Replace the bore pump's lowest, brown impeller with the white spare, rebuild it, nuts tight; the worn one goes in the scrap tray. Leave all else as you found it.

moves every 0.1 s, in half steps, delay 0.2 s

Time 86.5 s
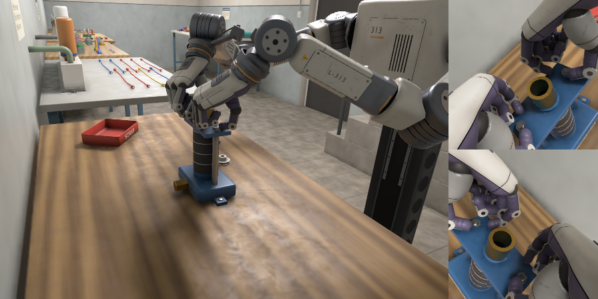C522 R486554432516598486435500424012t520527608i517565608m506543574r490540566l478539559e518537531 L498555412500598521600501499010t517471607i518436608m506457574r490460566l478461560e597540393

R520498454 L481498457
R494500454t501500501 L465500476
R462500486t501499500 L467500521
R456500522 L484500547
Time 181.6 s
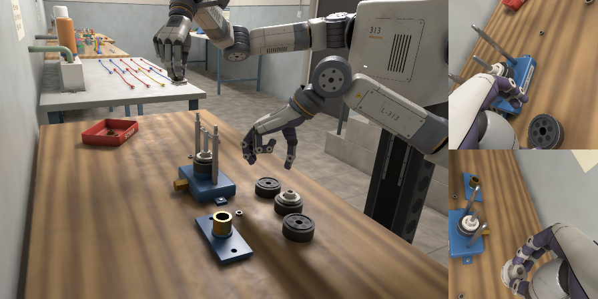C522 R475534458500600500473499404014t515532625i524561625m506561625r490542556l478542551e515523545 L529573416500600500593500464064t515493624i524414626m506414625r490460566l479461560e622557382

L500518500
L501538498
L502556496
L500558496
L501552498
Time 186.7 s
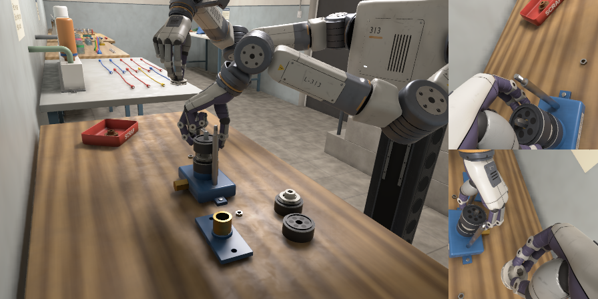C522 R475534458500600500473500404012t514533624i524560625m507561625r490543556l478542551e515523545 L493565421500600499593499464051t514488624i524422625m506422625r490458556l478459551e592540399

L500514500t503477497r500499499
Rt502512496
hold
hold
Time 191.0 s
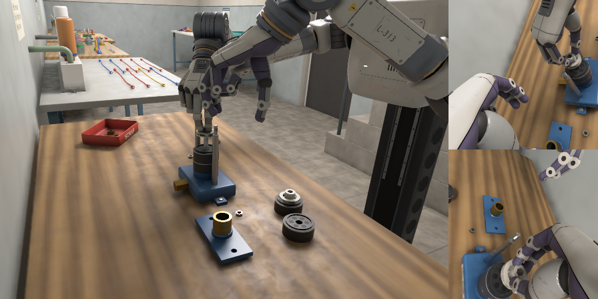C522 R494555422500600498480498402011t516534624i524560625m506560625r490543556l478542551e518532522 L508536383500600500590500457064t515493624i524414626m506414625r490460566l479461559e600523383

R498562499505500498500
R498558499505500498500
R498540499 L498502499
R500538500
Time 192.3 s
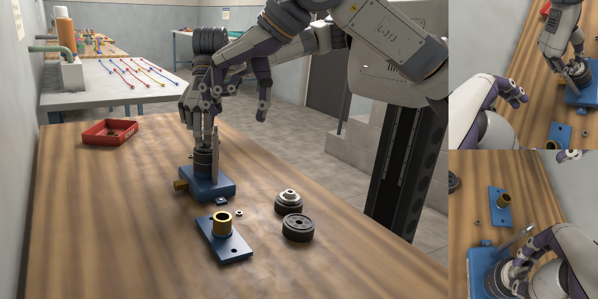C522 R494564421501600501479501402013t516531624i523559625m506560625r490543556l478542551e519535520 L508536383500600500590500457064t515493624i524414626m506414625r490460566l479461559e600523383

R505412498t499497500i500504500r500499503l500499504e489450491
R514402493i500501500r500497504
R541420476500502500500r500498504l501498504
R572450459498502499500r500498504
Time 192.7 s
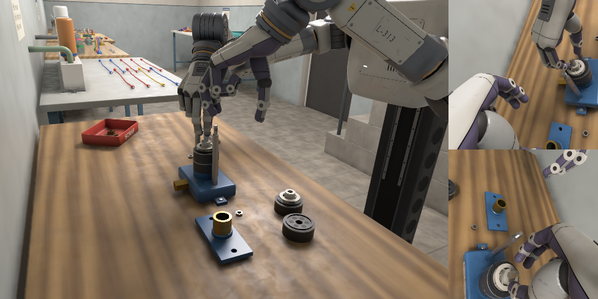C522 R494554421501600501480502402026t516527624i523568625m506568625r490542559l478541554e518530519 L508536383500600500590500457064t515493624i524414626m506414625r490460566l479461559e600523383

R594482449497502501500r500500502l501499503
R600500445497502501500r500500502
R599524447498502499500
R591542450498502499500r500500502
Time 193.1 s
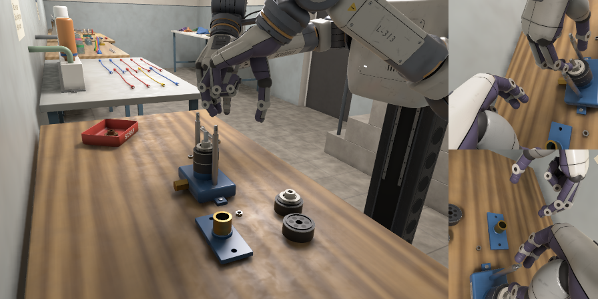C522 R506542415500600500478500402027t515526624i523568625m506568625r490540564l478539558e518525514 L508536383500600500590500457064t515493624i524414626m506414625r490460566l479461559e600523383

R580564456498502499500
R574578460497502501500
R567582466e522542479
R557574468498502499500e521536481
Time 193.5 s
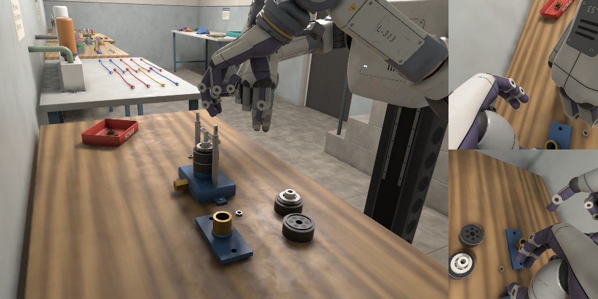C522 R524549405500600499477499403027t515526624i523568625m506568625r490540566l478539559e522530506 L508536383500600500590500457064t515493624i524414626m506414625r490460566l479461559e600523383

R543558475500502500500
R529540484
R514520493
R505508498
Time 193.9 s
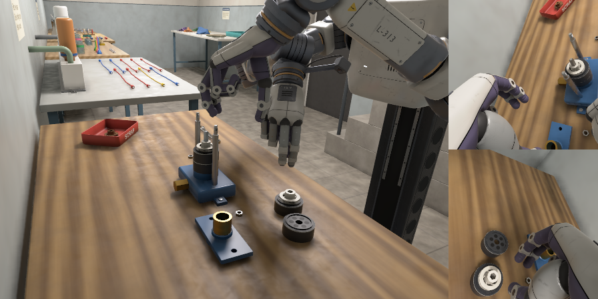C522 R536564398500600498476498403027t515526624i523568625m506568625r490540566l479539559e527537502 L508536383500600500590500457064t515493624i524414626m506414625r490460566l479461559e600523383

hold
hold
hold
R500518500498498499500
R500538500498496499500
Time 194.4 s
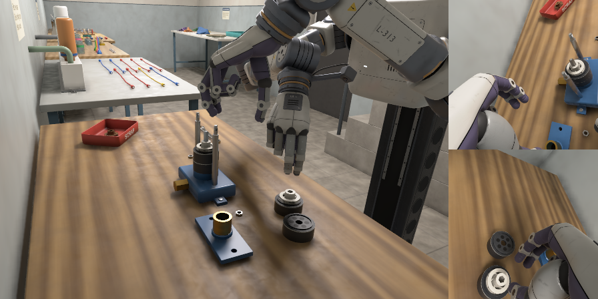C522 R537567398500600498475498403027t515526624i523568625m506568625r490540566l479539559e528539501 L508536383500600500590500457064t515493624i524414626m506414625r490460566l479461559e600523383

R500556500500494500500
R501558498500494500500
R501554498
R500540500500498500500
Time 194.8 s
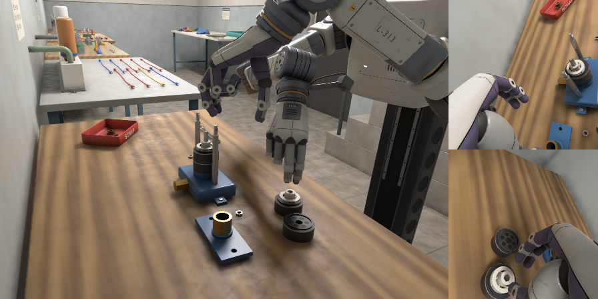C522 R537573397500600498478498403027t515526624i523568625m506568625r490540566l479539559e529542502 L508536383500600500590500457064t515493624i524414626m506414625r490460566l479461559e600523383

R500520500
hold
hold
R500500500
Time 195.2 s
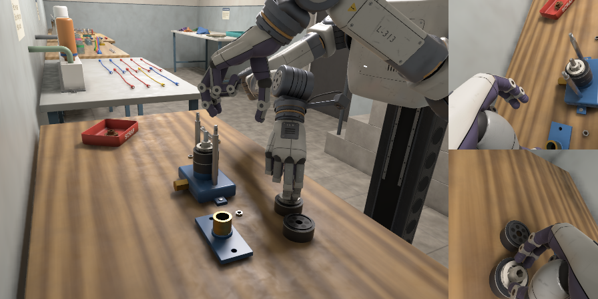C522 R538581397500600498480498402027t515526624i523568625m506568625r490540566l479539559e530546503 L508536383500600500590500457064t515493624i524414626m506414625r490460566l479461559e600523383

hold
Rt500509500i500491500m500490500
Rt500504499i500500501m500499500r500501500
Rt500503500i500498500m500497500
Rt500498500i500495500
Rt500497501i500495500m500500501
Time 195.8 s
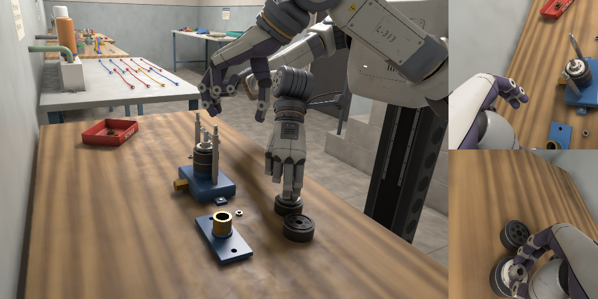C522 R537581397500600498480498402018t515531624i524564625m506564625r490540566l479539559e530546503 L508536383500600500590500457064t515493624i524414626m506414625r490460566l479461559e600523383

Ri500495500m500501500
Rt501507499i500499499m500497499r500500499
Rt501514497i499496498m500493498r500500497l501500498
Rt501509498i499498499m500496499
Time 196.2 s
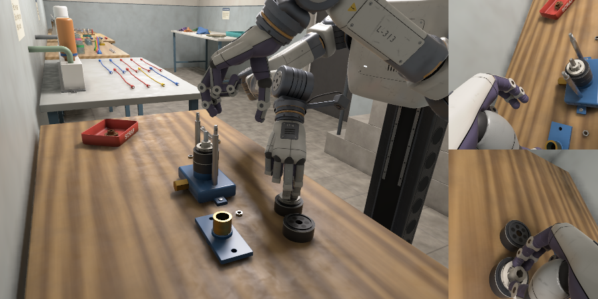C522 R537581397500600498480498402019t515528625i524559625m506564625r490540566l479539559e530546503 L508536383500600500590500457064t515493624i524414626m506414625r490460566l479461559e600523383

Rt501508498m500497499r500500497l501500497
R499486502t501510497i499496499m500496499r500500497
R497460503t501512496i499495498m500496498r500500497l501500498
R488430512r500500497l500500498
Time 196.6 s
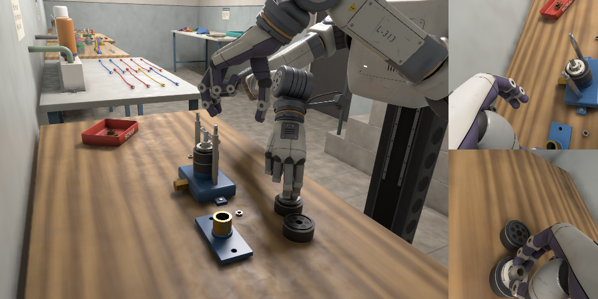C522 R537581397500600498480498402015t515531624i523561625m506561625r490540563l479539556e530546503 L508536383500600500590500457064t515493624i524414626m506414625r490460566l479461559e600523383

R474412526t500510497i499494498m499495498l500500498e471454516
R459408539500502500500m499494498r500501497l500501498 L507508503
R452406547l500501498 L518522510
R451410548 L534544517500498500500
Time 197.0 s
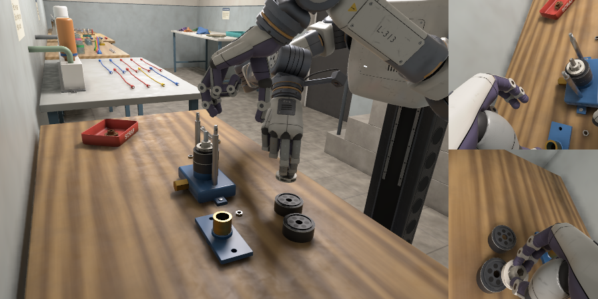C522 R534567401500600498480498402012t515533624i523560625m506561624r490540559l479539554e527541504 L508536383500600500590500457064t515493624i524414626m506414625r490460566l479461559e600523383

R448410550502502501500t501511497r500501498l500501499 L551564524500496500500e558568473
R445416552t501512497i500494498l500501499 L563578530
R438426558503502499500 L569584532501496498500
R429444568501502498500m500494498r499501499l500501499 L570586535501496498500
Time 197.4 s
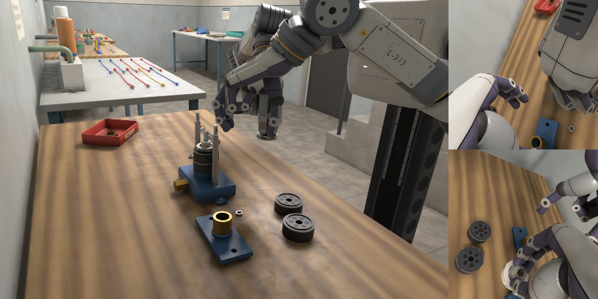C522 R524549410499600498478498402012t515533624i523560625m506560624r490541557l478541552e521532511 L515546386499600500591500459064t515493624i524414626m506414625r490460566l479461559e606532379

R423464573t500513496 L567586536500494500500
R420478579500502500500i498493498m500493497r500501499 L565582532
R420486579502504501500t501514496r500501500e488490569 L557572529503496499500
R418490580m500492497e489486565 L545556522
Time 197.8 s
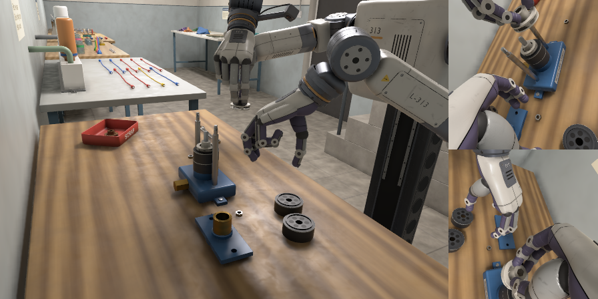C522 R510539424500600498477498403012t515533624i524559625m506561625r490542556l478542551e517527521 L529562393499600499592500462064t515493624i524414626m506414625r490460566l479461559e622547376

R416490579503504499500 L530538515
R418490580t501515495 L517520507500500500500
R418490578i499493498
R424490574500502500500
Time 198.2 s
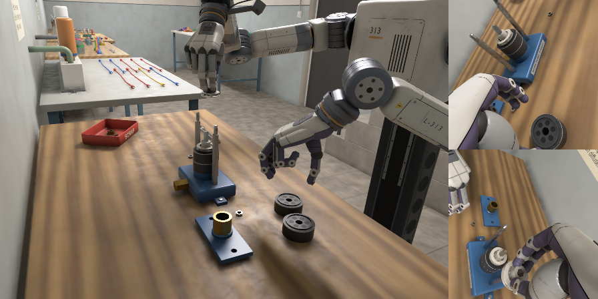C522 R494537440500600499475499403011t515533624i523559625m506560625r490543556l478542551e515525534 L537573397500600500593500463064t515493624i524414626m506414625r490460566l479461559e633555376

R430492566500504500500 L500500500
R446494551
R463496536
R481496520
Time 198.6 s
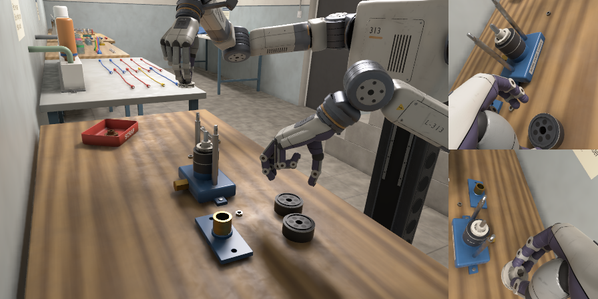C522 R479535454500600499473499404011t514533624i524559625m506560625r490543556l478542551e515524543 L537573397500600500593500463064t515493624i524414626m506414625r490460566l479461559e634556376

hold
hold
hold
L498518499
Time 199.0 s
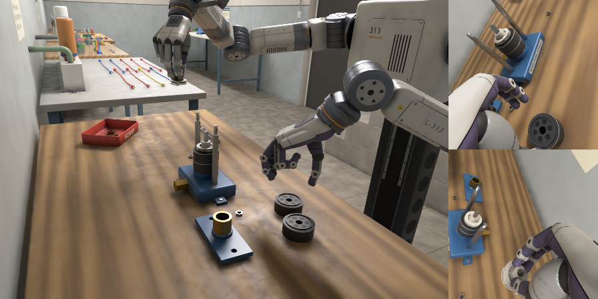C522 R475534458500600499473499404011t514533624i524559625m506560625r490543556l478542551e515523545 L537573397500600500593500463064t515493624i524414626m506414625r490460566l479461559e634556376

L499538497
L499556497498498499500
Rt502515495m499491496 L501560498
L500552500
L500538500
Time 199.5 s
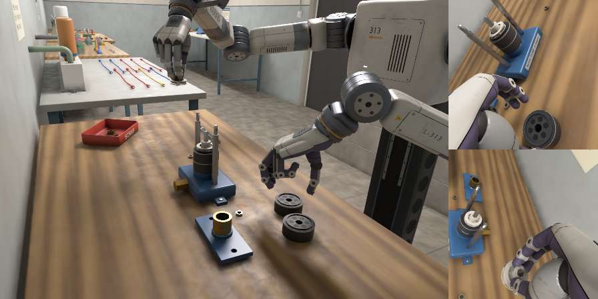C522 R475534458500600499473500404011t514533624i524559625m506560625r490543556l478542551e515523545 L537579397500600500593500464064t515493624i524414626m506414625r490460566l479461559e635558377

L500520500
hold
L500500500
hold
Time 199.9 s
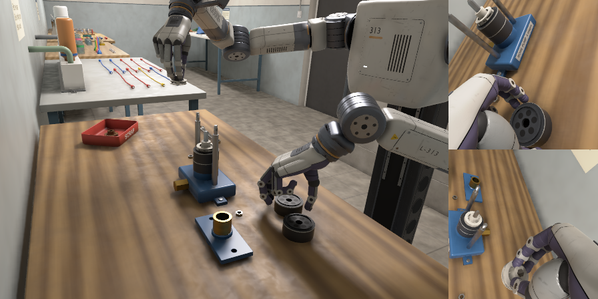C522 R475534458500600499473500404011t515533624i524559625m506560625r490543556l478542551e515523545 L537587397500600500593500464064t515493624i524414626m506414625r490460566l479461559e637561378

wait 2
Lt500494500i500505500m500505500
Lt500490500i500510500
Lt500495500i500504500m500505500
Lt500501500m500505500
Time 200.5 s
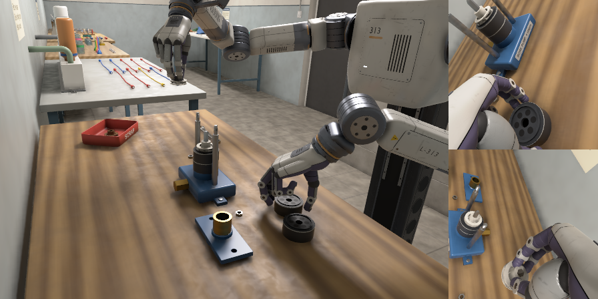C522 R475534458500600499473500404011t515533624i524559625m506560625r490543556l478542551e515523545 L537587397500600500593500464058t515490624i524417626m506417626r490460566l479461559e637561378

Lt501500500i499501500m500501500
Lt501490499i499505499m500503499r500500499l500500499
Lt501481498i499509499m500506498r500500497l500500497
Lt501477497i499511499m500509498l501500497
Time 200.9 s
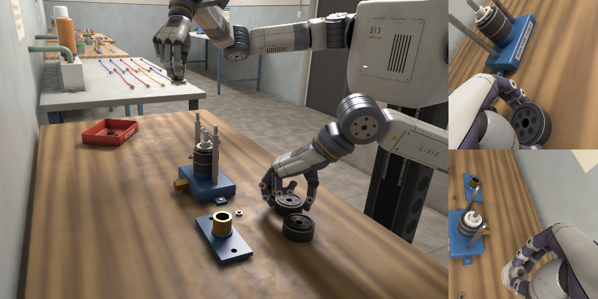C522 R475534458500600499473500404011t515533624i524559625m506560625r490543556l478542551e515523545 L537587397500600500593500464054t515489624i524419626m506420626r490460566l479461559e637561378

Li499511499r500500497
Lt501478496i499513498m500511498r500500497l501499498
L500496500l500500498
L500472500r499500497l500500498
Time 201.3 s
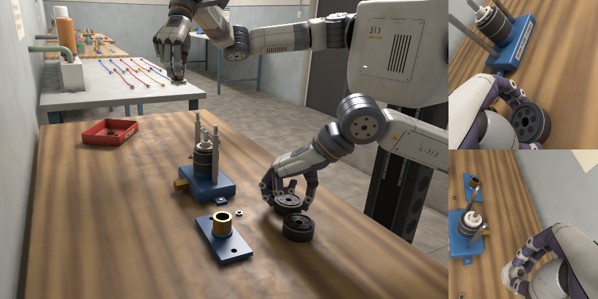C522 R475534458500600499473500404011t515533624i524559625m506560625r490543556l478542551e515523545 L537587397500600500593500464051t515486625i524420626m506420625r491460562l479461556e637561378

L497442501l500500498
L489412506r500499497l500499498
L477396512
L463392521
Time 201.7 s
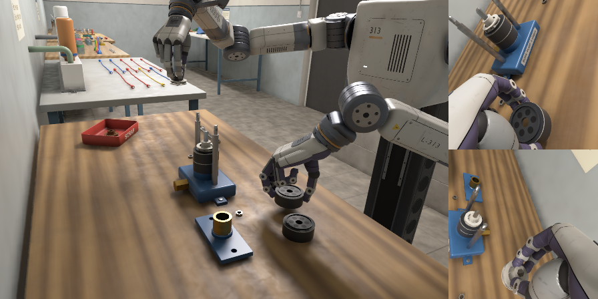C522 R475534458500600499473500404011t515533624i524559625m506560625r490543556l478542551e515523545 L537580397500600499593500464051t515486625i524420625m506421625r490460559l479460553e636559377

L453396528r500499499l500499499
L447398532
L443402532
L435410535r499499499l500499499
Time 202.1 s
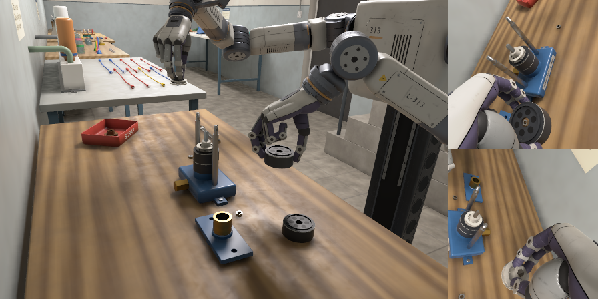C522 R475534458500600500473500404011t515533624i524559625m506560625r490543556l478542551e515523545 L529559401500600500593500464051t515486624i524420625m506421625r490459557l478459552e624550377

L425424542
L413446550
L405472555
L399492557
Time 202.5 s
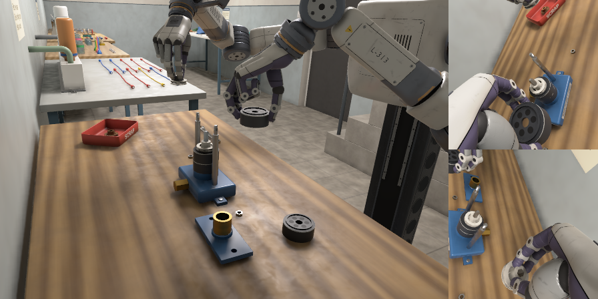C522 R475534457500600500473500404011t515533624i524559625m506560625r490543556l478542551e515523545 L516542409500600500593500464051t515486624i524420625m506421625r490458556l478458551e607539382

L403510554
L429540539
L458570521
L484576506
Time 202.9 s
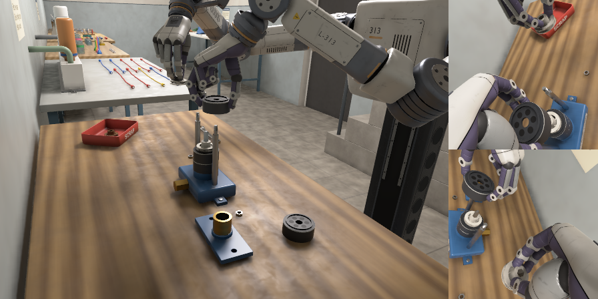C522 R475534458500600499473500404011t515533624i524559625m506560625r490543556l478542551e515523545 L497541419501600500593499464051t515486624i524420625m506421625r490458556l478458551e591530394

L496558500
L500532500
hold
L500502500
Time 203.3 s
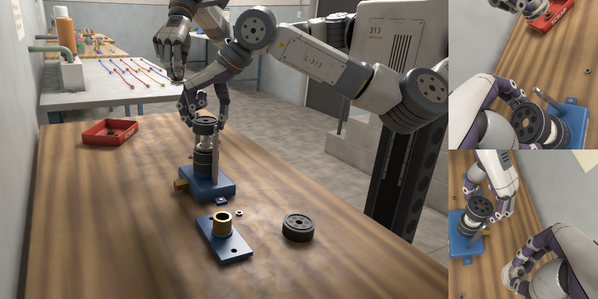C522 R475534457500600500473500404011t515533624i524559625m506560625r490543556l478542551e515523545 L493554421500600500593500464051t515486624i524420625m506421625r490458556l478458551e590534399

hold
hold
L501516498
L501532498498500499500
L501542498
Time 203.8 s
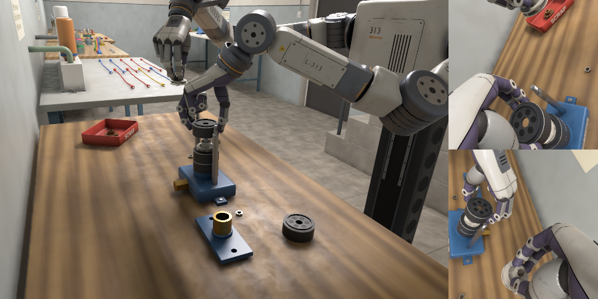C522 R475534458500600499473500404011t515533624i524559625m505560625r490543556l478542551e515523545 L493555421500600500593500464051t515486624i524420625m506421625r490458556l478458551e590535398

L500536500
L502532501
L500522500
L500512500
